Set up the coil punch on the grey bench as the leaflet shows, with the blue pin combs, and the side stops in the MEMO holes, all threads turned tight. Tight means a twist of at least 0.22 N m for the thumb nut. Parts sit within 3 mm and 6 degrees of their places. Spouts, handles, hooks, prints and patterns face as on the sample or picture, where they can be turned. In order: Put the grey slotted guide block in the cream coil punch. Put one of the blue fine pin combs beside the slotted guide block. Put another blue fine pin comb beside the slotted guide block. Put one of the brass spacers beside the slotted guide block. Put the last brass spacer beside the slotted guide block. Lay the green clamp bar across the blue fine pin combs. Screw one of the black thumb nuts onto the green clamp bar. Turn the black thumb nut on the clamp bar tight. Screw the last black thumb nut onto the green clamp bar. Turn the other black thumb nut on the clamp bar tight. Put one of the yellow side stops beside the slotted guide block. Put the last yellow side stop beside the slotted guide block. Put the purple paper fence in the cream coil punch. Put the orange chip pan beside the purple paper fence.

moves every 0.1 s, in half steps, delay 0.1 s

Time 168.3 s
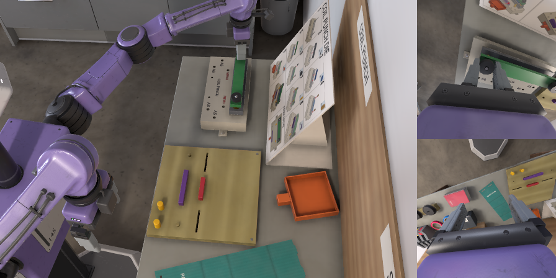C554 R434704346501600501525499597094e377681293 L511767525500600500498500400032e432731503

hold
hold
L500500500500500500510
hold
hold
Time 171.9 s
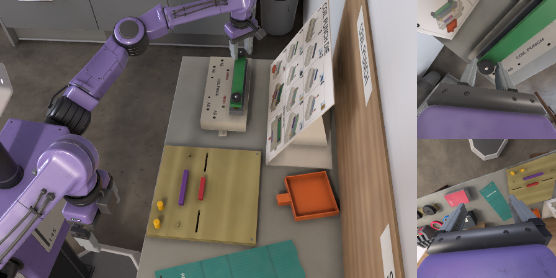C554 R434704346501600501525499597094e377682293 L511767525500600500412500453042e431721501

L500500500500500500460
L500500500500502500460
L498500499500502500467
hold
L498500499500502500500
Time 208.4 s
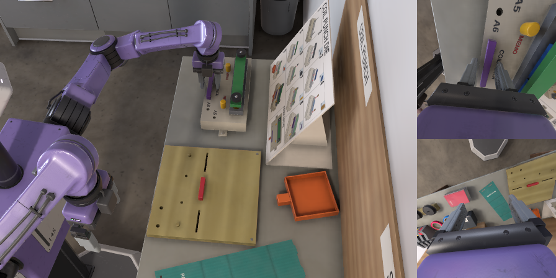C554 R434704346501600501525499597094e377681292 L485780504500600500599500486041e405749517

L506396487
L513376469
L524374447500494500500
L536406422500468500500
L546446402500438500500
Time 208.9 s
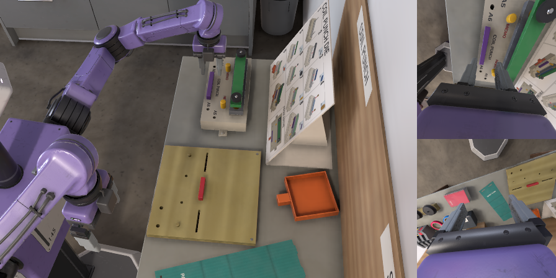C554 R434704346501600501525499597094e377681292 L488757497500600500600500491041e414736514

L555486382500422500500
L561512370500420500500
L565526363500424500500
L567530359498428499500
L568532357499428497500e574450425
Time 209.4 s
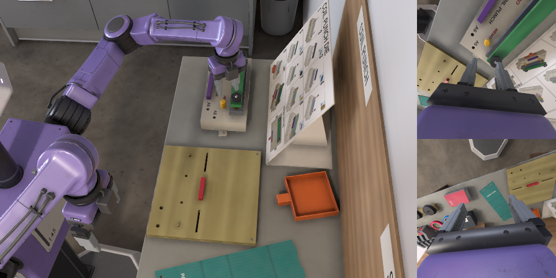C554 R434704346501600501525499597094e377681293 L501757470499600501589501545041e427722504

L568532357499428497500e577458415
L568532357499428497500
L567532359499428497500
L567532359499428497500
L567532359499428497500
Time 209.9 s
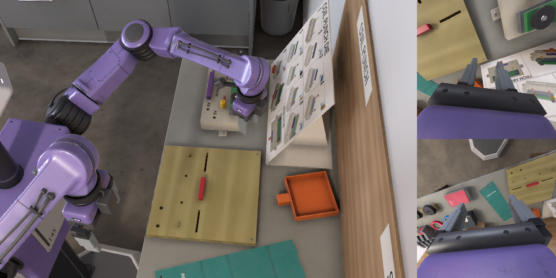C554 R434704346501600501525499597094e377681293 L515763440499600501554500584041e443713483

L568532357499428497500e563498362
L567532359499428497500e559516353
L564538364499424497500e550532348
L559546375499422497500e540548350
L547560399499442497500
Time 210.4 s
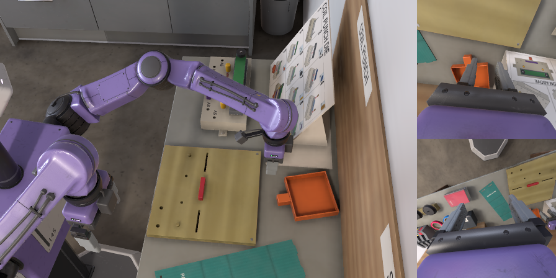C554 R434704346501600501525499597094e377681293 L528771411499600501503499600041e455716452

L537570425499468497500
L522566455
L513552482
L506532496
L504516502
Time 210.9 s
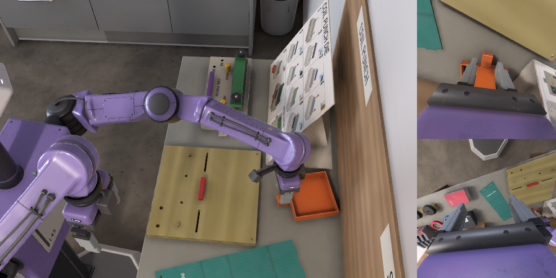C554 R434704346501600501525499597094e377681293 L533783401500600500489500599041e458725438

L500506500
hold
hold
hold
hold
L497510501500498500500
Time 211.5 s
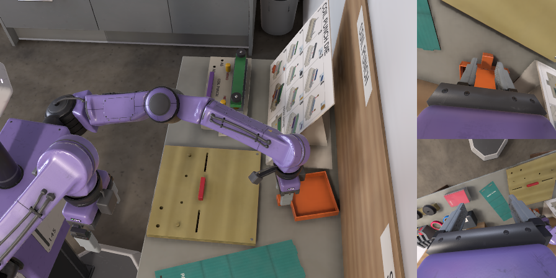C554 R434704346501600501525499597094e377681293 L533783401500600500489500599041e458726439

L496520500
L496532500
L500538500
L500536500
L500530500
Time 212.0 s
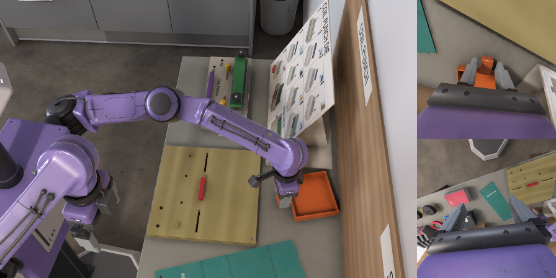C554 R434704346501600501525499597094e377681293 L533789401500600500488500599041e458727440

L498520499
L500512500
hold
hold
hold
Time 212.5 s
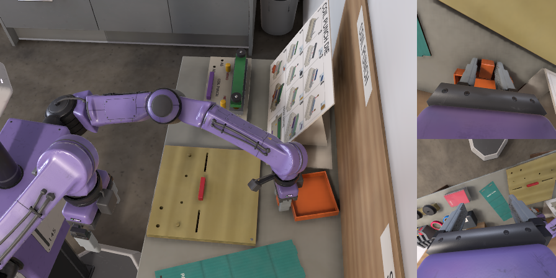C554 R434704346501600501525499597094e377681293 L533792401500600500488500599041e459728440

hold
hold
L498500499500500500460
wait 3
L499490502
L497472501
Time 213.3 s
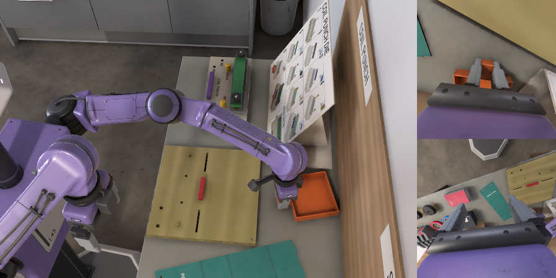C554 R434704346501600501525499597094e377681293 L532792401500600500488500599025e459728440

L481446502
L453422501
L416416503e469408585
R497498501 L378428507e457404606
L351448509e446412611
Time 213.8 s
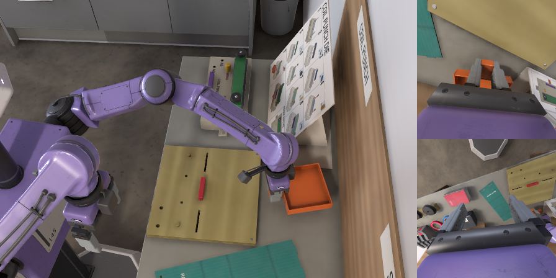C554 R434704346500600501525499597094e377681293 L521779402501600500488500599025e454713452

L337466509e438422603
L333474510e435434593
L331478509e435446582
L333478514e433456578
L337478529e429466581
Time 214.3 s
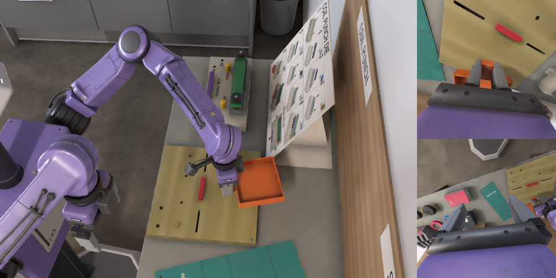C554 R434704346500600501525499597094e377681293 L487772404501600500488500599025e440699472

L350480556e425484595
L374480590501504503500
L403484622501508503500e419556638
L430486644501512503500e426616651
L450490656501512503500e432670647
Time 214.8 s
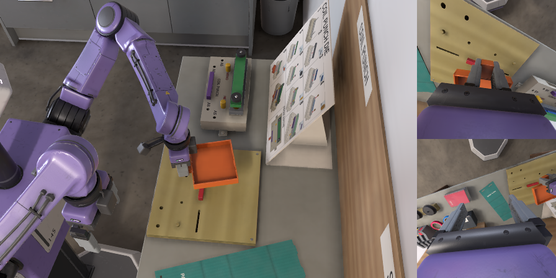C554 R434704346501600501525498597094e377681293 L462768423501600499491501600025e424705498

L461492661501512503500e432702620
L466492661504512502500
L467492662504512502500e419690556
L469490654503512499500e409644531
L474492643503510499500e401588521
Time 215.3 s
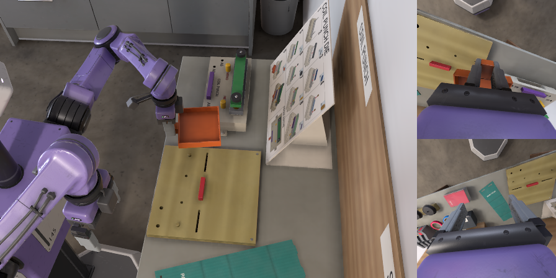C554 R434704346501600501525499597094e377681292 L454766456500600498500502600025e407746517

L475492633504508500500e399536515
L474492634504508500500e387502512
L471490646504510502500e381488506
L467494658504512500500e373488500
L465502663503514499500e386494491
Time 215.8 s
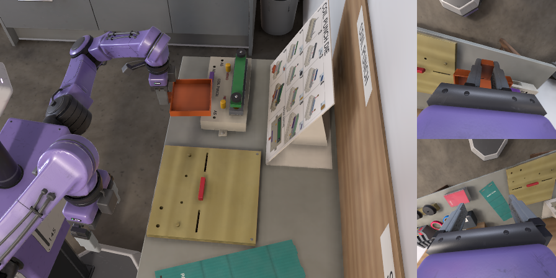C554 R434704346500600501525499597094e377681292 L449764485500600499508501600025e384751519

L468536647503512499500e408520484
L473578623e422548477
L482610587e442568474
L490624553502502501500e456572472
L494608526e468556475
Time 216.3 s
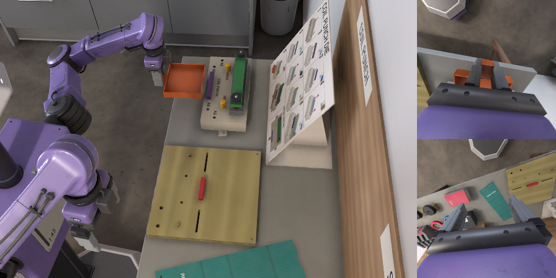C554 R434704346501600501525499597094e377681293 L444780509500600499513501599025e368760515

L497580510e477534482
L498548504e485514490
L499526502e491502496
hold
hold
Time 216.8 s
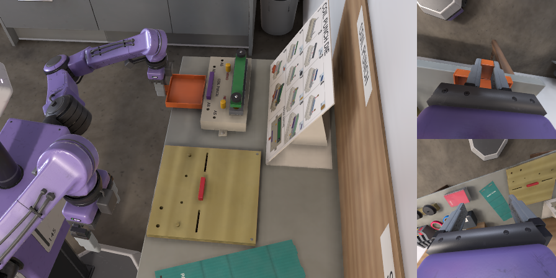C554 R434704346501600501525499597094e377681293 L443791510500600500513500599025e364764512

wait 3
L501500498
L504500497
L507498499e505488504
L510498498e504482506
L512498499e505482507
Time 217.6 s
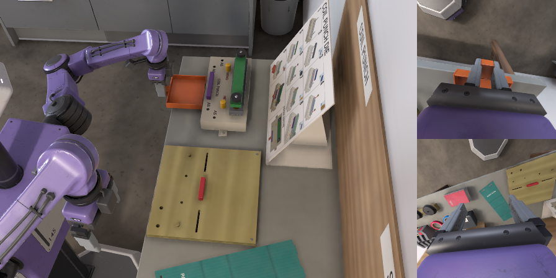C554 R434704346501600501525499597094e377681293 L444791510500600500513500599025e365762513

L512500499
L510498498
L510498498
L508498497
hold
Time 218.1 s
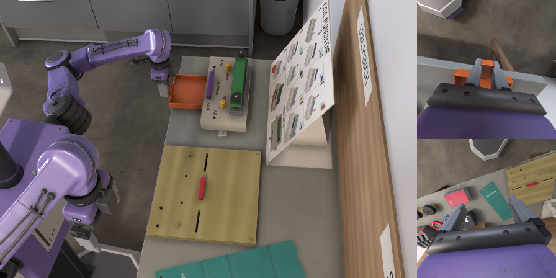C554 R434704346501600501525499597094e377681292 L447791509500600500513500599025e366761514

L503500499
hold
hold
L514500498
L529500496
L547498494
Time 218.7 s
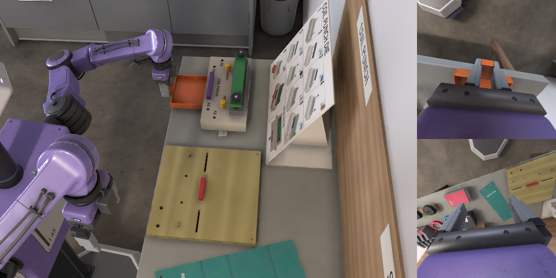C554 R434704346501600501525499597094e377681292 L449791509500600500513500599025e369760515

L560500491
L567498490
L568500489
L567500490
L567500490501500498500
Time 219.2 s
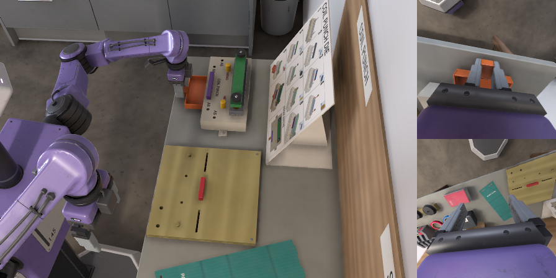C554 R434704346501600501525499597094e377681292 L462791507500600500513500599025e381756518

L569500491
L567500490
L555500491
L541498493
L526498497
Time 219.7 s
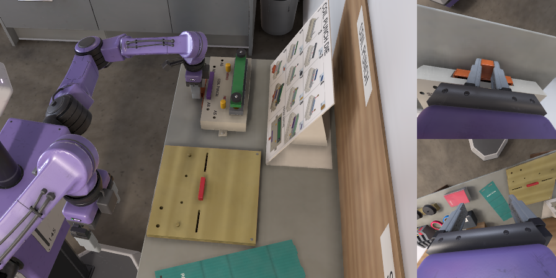C554 R434704346501600501525499597094e377681292 L475791506500600500513500599025e393751519

L514498498
L507500499
hold
hold
hold
L503500499500500500500
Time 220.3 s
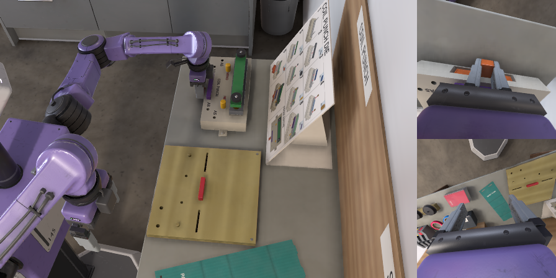C554 R433704346501600501525499597094e377681293 L476791506500600500514500599025e395751519

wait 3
L503500499500500500525
hold
hold
L498500499
hold
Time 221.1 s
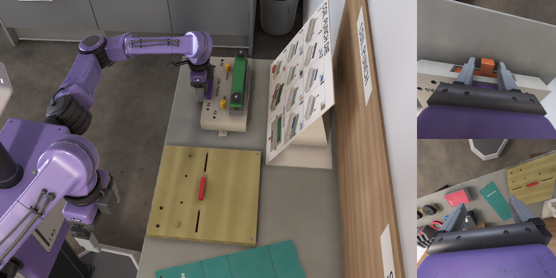C554 R434704346501600501525499597094e377681292 L477791505500600500514500599050e395750519

L496486500
L491466500
R500500500 L483428503
L479394503
L486372502
L496366498
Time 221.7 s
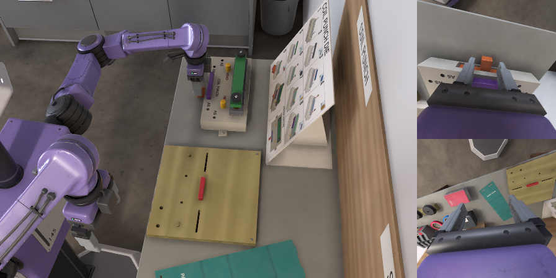C554 R434704346501600501525499597094e377681293 L474779506500600500514500599050e395748519

L504390497
L506420496
L505452498
L503474499
L500488500
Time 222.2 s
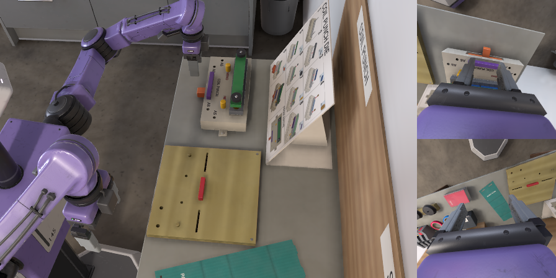C554 R434704346501600501525499597094e377681293 L474760506500600500514500599050e401743518

hold
hold
hold
hold
hold
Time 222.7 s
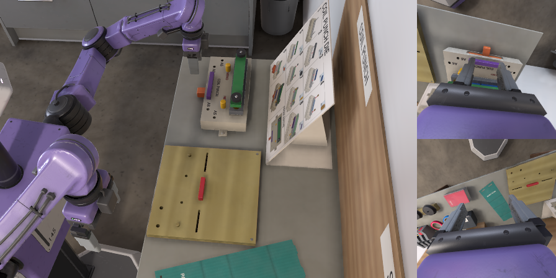C554 R434704346501600501525499597094e377681293 L474759506500600500514500599050e401742518

hold
hold
hold
hold
hold
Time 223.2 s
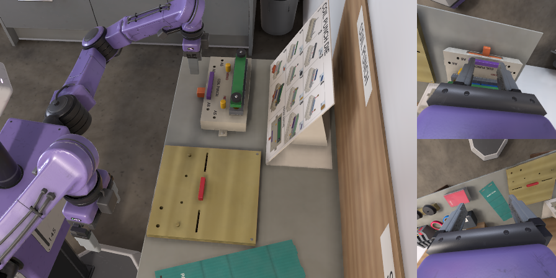C554 R434704346501600501525499597094e377681293 L474759506500600500514500599050e401742518

done
